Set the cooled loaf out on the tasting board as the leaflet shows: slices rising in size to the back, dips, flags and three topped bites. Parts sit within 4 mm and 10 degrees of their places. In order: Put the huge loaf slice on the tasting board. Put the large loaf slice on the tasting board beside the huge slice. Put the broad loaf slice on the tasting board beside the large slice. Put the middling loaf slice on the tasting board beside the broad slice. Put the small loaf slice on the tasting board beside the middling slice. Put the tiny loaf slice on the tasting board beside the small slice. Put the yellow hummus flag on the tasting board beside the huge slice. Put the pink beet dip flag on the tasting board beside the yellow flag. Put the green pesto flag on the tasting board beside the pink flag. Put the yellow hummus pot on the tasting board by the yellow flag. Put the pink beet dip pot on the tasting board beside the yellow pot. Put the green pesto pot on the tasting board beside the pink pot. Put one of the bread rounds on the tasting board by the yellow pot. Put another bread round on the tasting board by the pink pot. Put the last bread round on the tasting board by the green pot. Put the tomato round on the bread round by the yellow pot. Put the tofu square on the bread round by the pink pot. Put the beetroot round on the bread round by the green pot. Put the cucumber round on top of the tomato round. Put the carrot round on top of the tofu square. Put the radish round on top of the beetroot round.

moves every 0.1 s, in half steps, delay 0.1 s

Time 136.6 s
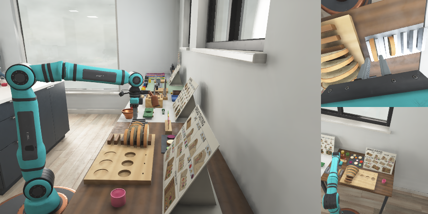C516 R463603554500600500500500600026

R498520498
R498542498
R498560498
R498562498
R498556498
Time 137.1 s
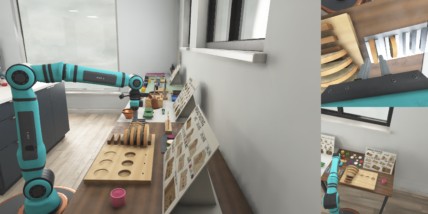C516 R463610554499600500500500600026

R498544500
R498528500
R498512500
hold
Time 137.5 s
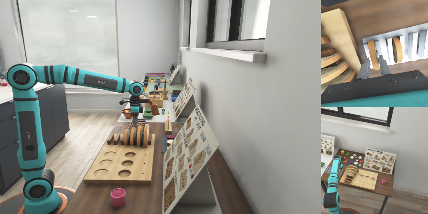C516 R463617554499600500500500600026

hold
hold
R498498500500500500485
hold
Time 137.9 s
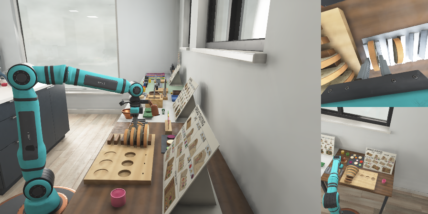C516 R463618554500600500500500600018

hold
hold
R498488498
R498468498500500500495
R498444498
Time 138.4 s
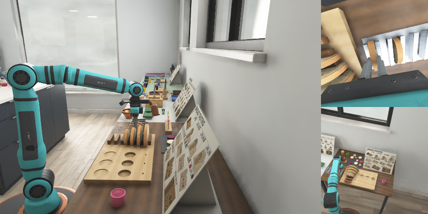C516 R463616554499600500500500600015

R498424500500502498500
R498416498500510500500
R498416496500524500500
R496424490500534500500
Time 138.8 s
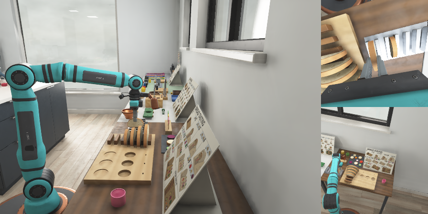C516 R463604554500600500505500600015

R493430484500540500500
R490444483500534500500
R492464487500522500500
hold
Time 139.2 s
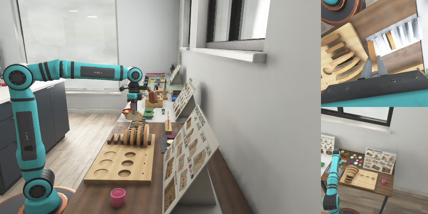C516 R462595552500600500524500597015

hold
hold
hold
R494484485500510500500
R489472472500522500500
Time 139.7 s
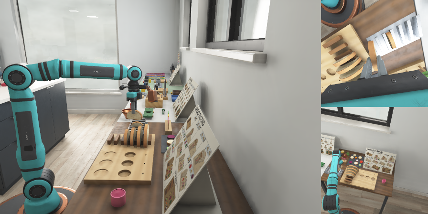C516 R462594551500600500526500597015

R482468457500534500500
R478474450500544500500
R476484445500548500500
R475490443500552500500
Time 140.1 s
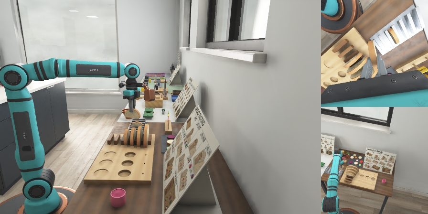C516 R459590544500600501546500589015

R475492443498552501500
R474494443498552501500
R475496442498552501500
R474498441499552498500
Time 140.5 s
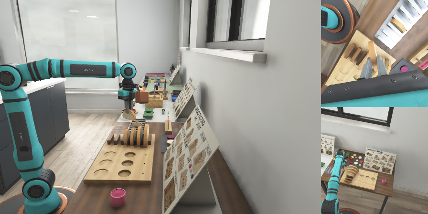C516 R455589535499600500570500572015

R474500442499552499500
R475506443499552499500
R477512445500552500500
R476516446500552500500
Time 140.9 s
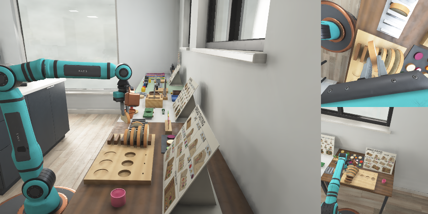C516 R452590526500600500588500548015

R476524448499552502500
R478530452499552502500
R481540461497552501500
R484546468498550499500
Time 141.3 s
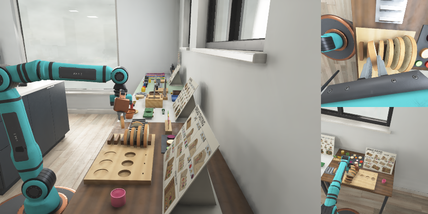C516 R448595518500600501598500521015

R489552477498542500500
R492554485500532500500
R497540492500520500500
hold
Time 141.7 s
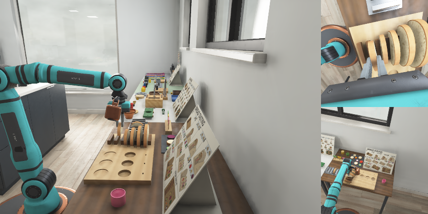C516 R447604515500600500600500501015

hold
hold
hold
R498502500
R498510500
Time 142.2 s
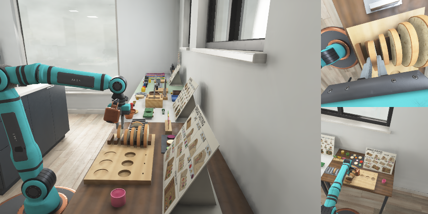C516 R447605515500600500600500499015

R498524500
R498536500
R498542500
R496540500
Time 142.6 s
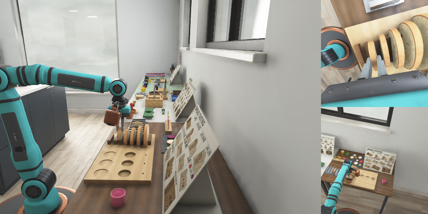C516 R447610515500600500600500499015

R496526500
hold
hold
R498500500
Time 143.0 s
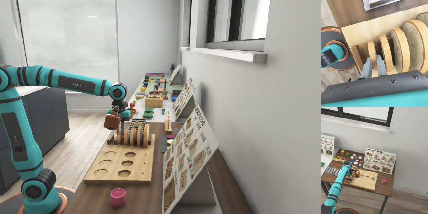C516 R447613515500600500600500499015

hold
hold
R498498500500500500515
R498498500500500500511
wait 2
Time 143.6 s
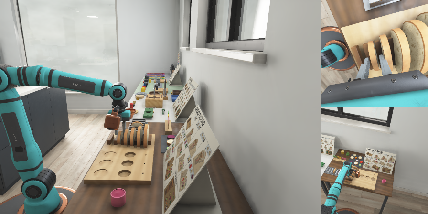C516 R447613515500600500600500499026

R498486500
R498462500
R498440500
R498426500
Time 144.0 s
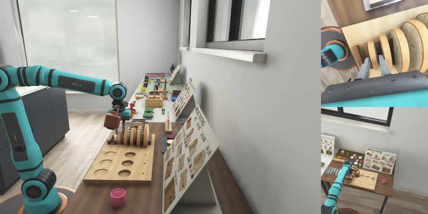C516 R447610515500600500600500499026

R502428510500494500500
R506444528500484500500
R512462544500472500500
R515478556500460500500
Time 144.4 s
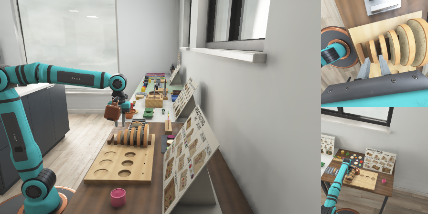C516 R448600517500600500600500504026

R514490559500454500500
R515494562502450500500
R515496562502448500500
R515498562502448501500
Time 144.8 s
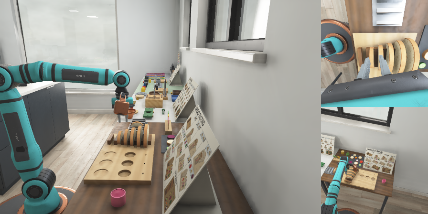C516 R450598526500600500596500529026

R515498562501448498500
R515498563501450498500
R515498562501450498500
R517498561500450500500
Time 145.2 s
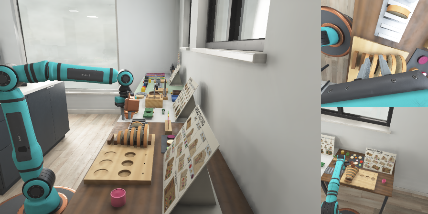C516 R453598536500600500584500555026

R515500562502448501500
R515498561502448501500
R514498560501448499500
R515500562501450499500
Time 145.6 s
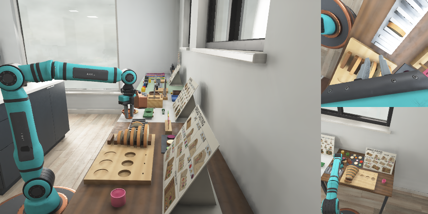C516 R456598546499600500565501576026

R515502562502450499500
R515502562502450499500
R515504561500448500500
R515506562500448500500
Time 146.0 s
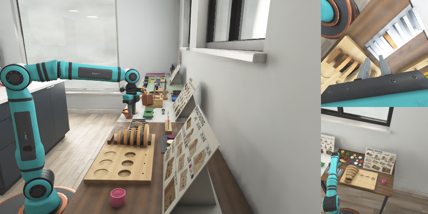C516 R459599556500600500541500591026

R516510561500448500500
R515514560502450499500
R513522554502456500500
R512532547502466500500
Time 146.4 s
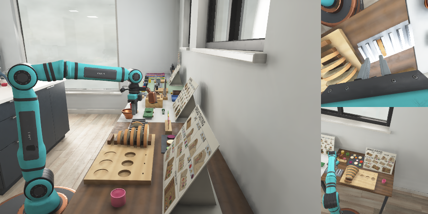C516 R461601566500600499513501599026

R507532533502478500500
R505522520
hold
hold
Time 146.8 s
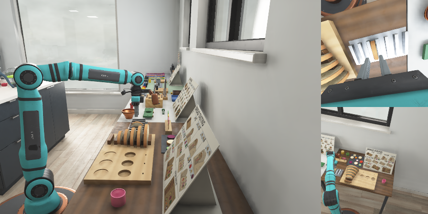C516 R463606571500600500500500600026

R498500500500500500500
hold
R498502498
R498520498500504500500
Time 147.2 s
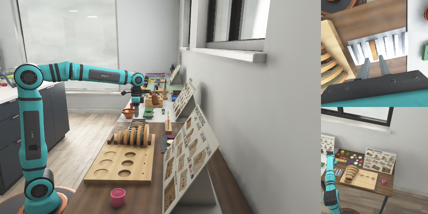C516 R463606572500600500500500600026

R498540496500506500500
R498558498
R498562498
R498556498
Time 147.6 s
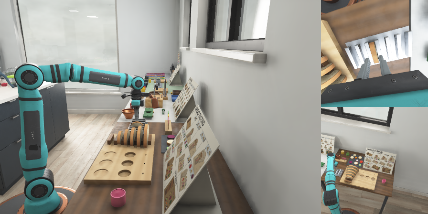C516 R463614571500600500503500600026

R498544498
R498528498
hold
hold
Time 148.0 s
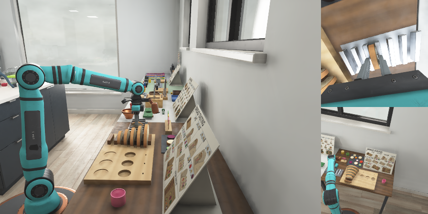C516 R463620571500600500503500600026

hold
hold
R500498500500500500485
hold
hold
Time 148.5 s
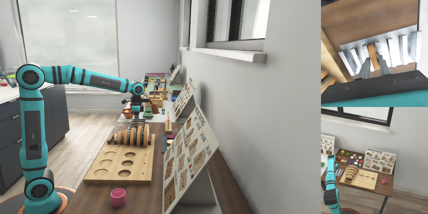C516 R463620571500600500503500600015

hold
R498496498
R498482498500500500495
R498464498
R498442498
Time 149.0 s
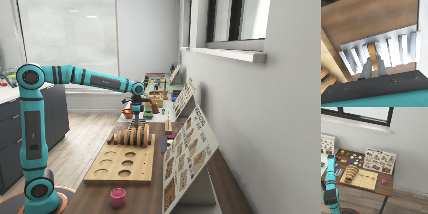C516 R463618571500600500503500600015

R498426498500502500500
R498414496500510500500
R496408494500518500500
R493414486500524500500
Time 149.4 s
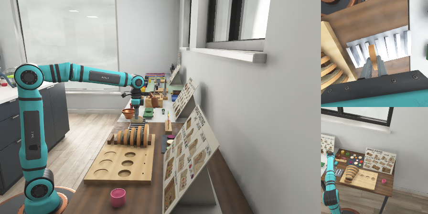C516 R463606571500600500507500600015

R491426481500524500500
R490450483500518500500
hold
hold
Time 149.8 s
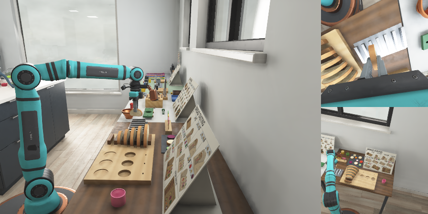C516 R462597569500600500518500598015

R500496498500502500500
hold
hold
R491486483500508500500
R484476468500516500500
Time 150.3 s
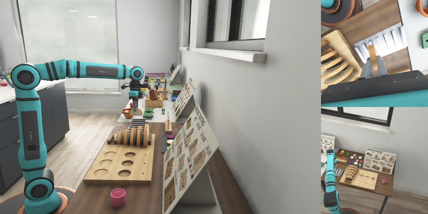C516 R462596568500600500519500598015

R475470448500528500500
R471474437500540500500
R469482430500546500500
R468490428500550500500
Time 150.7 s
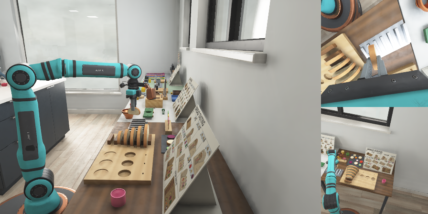C516 R458592561500600500535500594015

R466492427498550501500
R467494427497552499500
R467494427497552499500
R466496429499552498500
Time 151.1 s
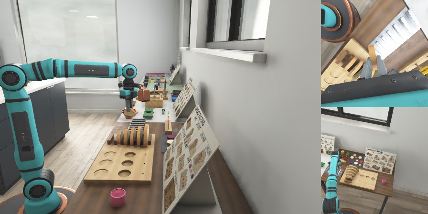C516 R453592549500600500560500580015

R465498428500550500500
R466500428500550500500
R467502428499550501500
R467504427499552502500
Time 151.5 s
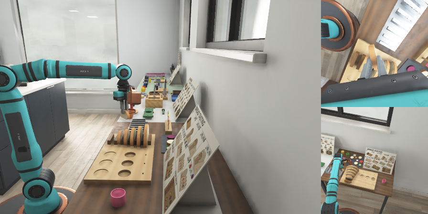C516 R448592538500600501580499560015

R467510428499552502500
R468514429498552499500
R467522432498550499500
R469528435498550499500
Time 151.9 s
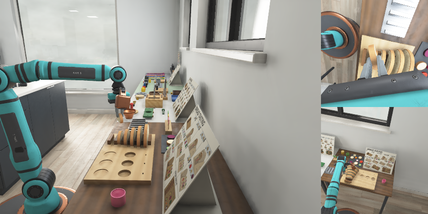C516 R443594526500600500594500535015

R472540440500550500500
R476552448500548500500
R483558462500538500500
R487558476498526500500
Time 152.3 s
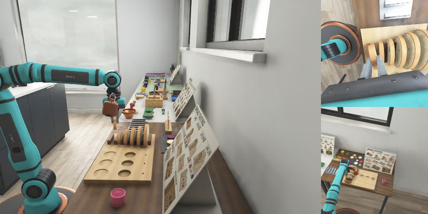C516 R439600517500600501600500508015

R493542488498514500500
hold
hold
hold
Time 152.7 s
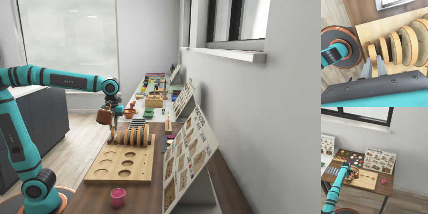C516 R438607515500600500600500500015

hold
R498502500
R500508500
R500522500
R500536500
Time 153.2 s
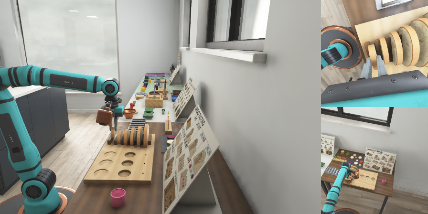C516 R438608515500600500600500499015

R498542500
R498540500
R496526500
hold
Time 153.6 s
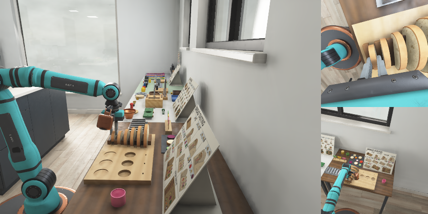C516 R438615515500600500600500500015

hold
hold
hold
R498498500500500500515
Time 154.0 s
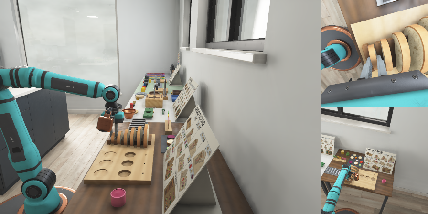C516 R438616515500600500600500499015

R498498500500500500511
hold
hold
R498484500
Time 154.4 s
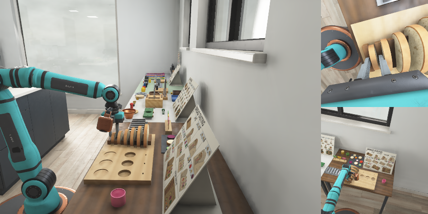C516 R438616515500600500600500499026

R498462500
R498434500
R500410500
R510406508
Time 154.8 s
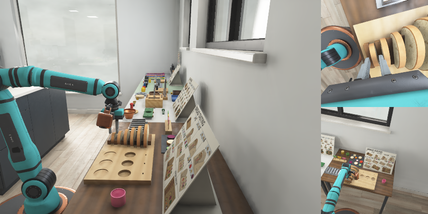C516 R438608515500600500600500499026

R526416522
R552438544
R580458566
R601474581
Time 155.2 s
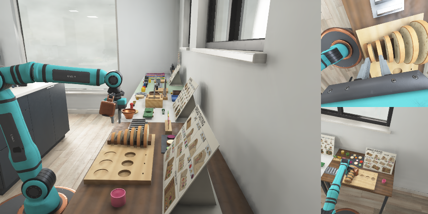C516 R445596520500600500600500499026

R611488591
R615494595
R617498597
R617498597
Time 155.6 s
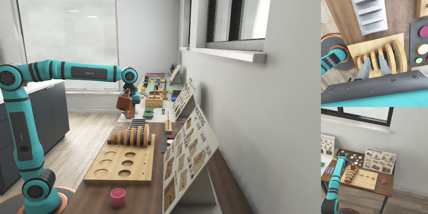C516 R463595535500600499600500499026

R617498597
R617498597
R617500597
R617500595
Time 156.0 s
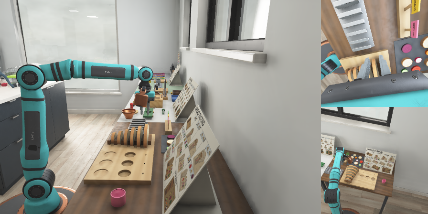C516 R482595551500600499600500499026

R617500597
R615498595
R613498593
R601498583
